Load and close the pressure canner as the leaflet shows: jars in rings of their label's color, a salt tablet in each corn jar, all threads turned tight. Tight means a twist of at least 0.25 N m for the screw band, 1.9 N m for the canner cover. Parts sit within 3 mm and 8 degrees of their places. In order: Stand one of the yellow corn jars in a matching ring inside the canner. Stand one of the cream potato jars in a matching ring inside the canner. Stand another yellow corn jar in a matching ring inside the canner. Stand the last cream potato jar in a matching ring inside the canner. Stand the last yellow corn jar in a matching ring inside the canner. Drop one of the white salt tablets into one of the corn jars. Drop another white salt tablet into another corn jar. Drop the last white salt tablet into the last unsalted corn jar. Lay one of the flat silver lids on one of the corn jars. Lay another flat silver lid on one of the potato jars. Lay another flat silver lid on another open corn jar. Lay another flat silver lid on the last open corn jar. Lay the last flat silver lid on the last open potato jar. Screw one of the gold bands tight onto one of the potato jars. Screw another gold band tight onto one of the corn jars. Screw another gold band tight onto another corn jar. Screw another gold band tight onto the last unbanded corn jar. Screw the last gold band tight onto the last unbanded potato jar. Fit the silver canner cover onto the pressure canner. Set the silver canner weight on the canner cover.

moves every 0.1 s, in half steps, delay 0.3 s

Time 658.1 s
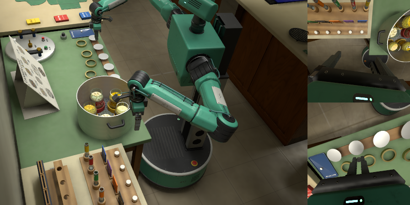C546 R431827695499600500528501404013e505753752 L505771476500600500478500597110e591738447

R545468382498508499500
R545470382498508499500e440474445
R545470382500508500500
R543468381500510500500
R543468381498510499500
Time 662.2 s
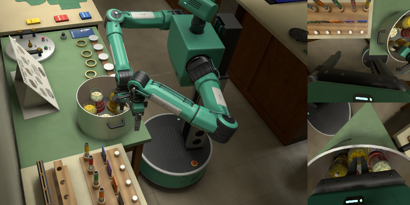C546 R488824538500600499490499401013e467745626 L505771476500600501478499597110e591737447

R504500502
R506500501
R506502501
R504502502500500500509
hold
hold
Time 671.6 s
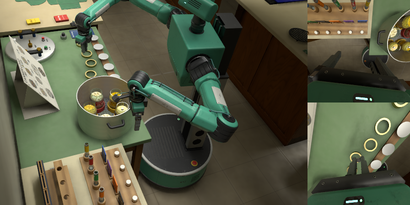C546 R420816641499600500541500591013e473748720 L505771476500600500478500597110e592737447

R529466379498478499500
R529468379498478499500
R529468379499478502500e476482396
R530468379499480502500e481484394
R531470378500480500500e487490388
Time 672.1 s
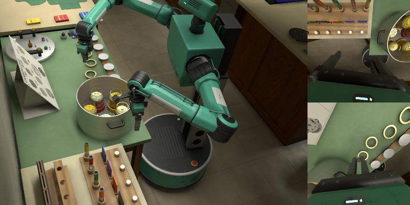C546 R428807608500600500521500598013e463743697 L505771476500600500478499597110e592738447

R529478379498478499500e493494384
R527486378497476501500
R529494377499476502500
R530514379500474500500
R529534383498472499500
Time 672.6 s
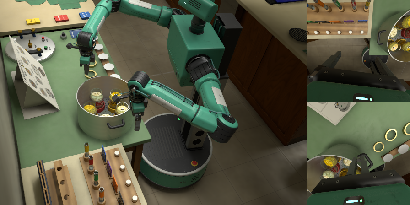C546 R436800574500600500501500600013e459740668 L505771476500600500478499597110e592738447

R525550390497476501500
R523558400499482502500
R515554430499486502500
R509546462
R503526488497496501500
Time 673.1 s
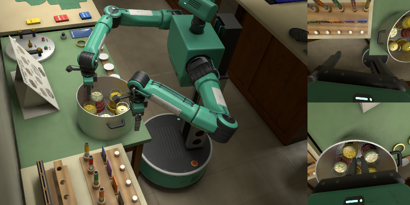C546 R443808542500600500478500598013e463745636 L505771476500600500478499597110e591737447

hold
hold
hold
R501500503
hold
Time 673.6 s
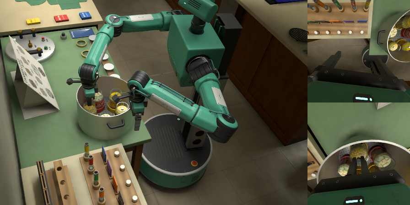C546 R445816534500600499472500596013e466752625 L505771476500600500478500597110e591737447

R500500504
R499500506
hold
hold
R503500504
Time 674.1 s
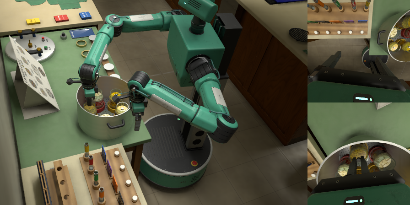C546 R445816534500600499472500596013e466752625 L505771476500600501478499597110e591737447

R503514504
R501530503
R499538502
R501536503
R504522502
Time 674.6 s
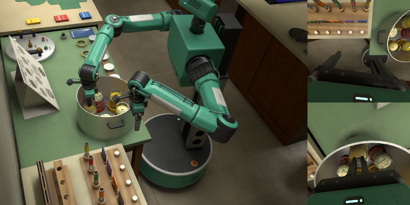C546 R444819535499600499472500596013e466753626 L506771476500600501478499597110e591737447

hold
hold
hold
hold
hold
R501496503
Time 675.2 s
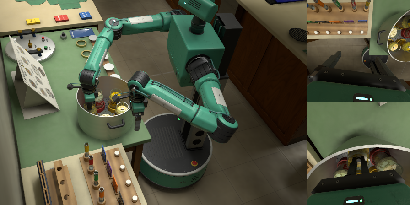C546 R444825534500600499472500596013e466757625 L505771476500600501478499597110e591737447

hold
R501496503
hold
hold
R502500501
R504502502500500500509
hold
hold
R501500503
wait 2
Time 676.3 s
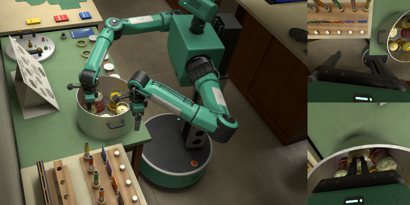C546 R444825534500600499472500596013e466757625 L505771476500600501478499597110e591737447

R501494503500502500500
R502476505500506500500
R504452511500514500500
R505426531499524502500
R508410557500532500540e482440556
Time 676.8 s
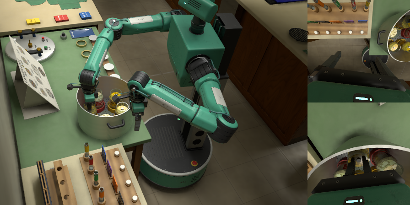C546 R444825534500600500473500596022e466757625 L505771476500600501478499597110e591737447

R510414587500534500540e478438585
R512430605500532500540e478448602
R515454618500536500540
R517474623501540498522
R517488628501538498500
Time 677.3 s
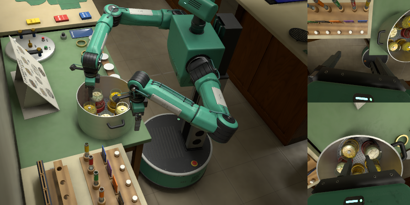C546 R446806548499600499498501600054e462744637 L506771476500600501478499597110e591737447

R516496629501534498500
R515502627501536498500
R515510627501540498500e514498615
R517528623501540498500e520506613
R515546618501536498500e523518606
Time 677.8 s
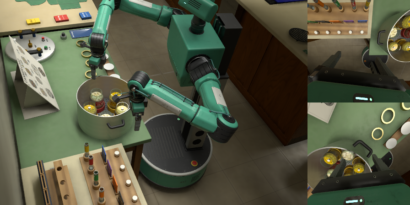C546 R450800580499600499531501595084e459737670 L505771476500600501478499597110e592737447

R514560611501532498500
R514564606500530500500
R514568606500530500500
R513570603500532500500
R514570602500530500500e543534582
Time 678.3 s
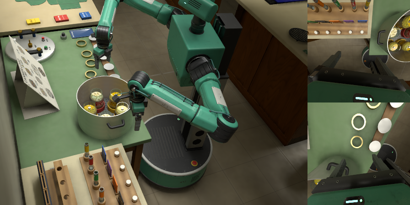C546 R453811611499600499561501579084e465740700 L505771476500600501478499597110e592738447

R514570602501528498500e547530578
R513574599501530498500e550534572
R513576590500530500500e549536565
R508562563502528501500
R505546536502526501500
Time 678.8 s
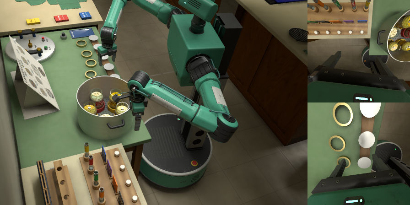C546 R456831639500600499580501559084e476750724 L506771476500600501478499597110e592737447

R502526514500516500500
hold
R502498501
hold
hold
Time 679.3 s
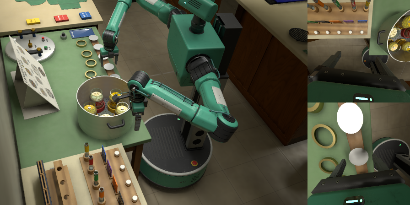C546 R457844651500600499591501541084e484757734 L505771476500600501478499597110e591737447

hold
R500498500
R501498498
hold
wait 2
R501514503
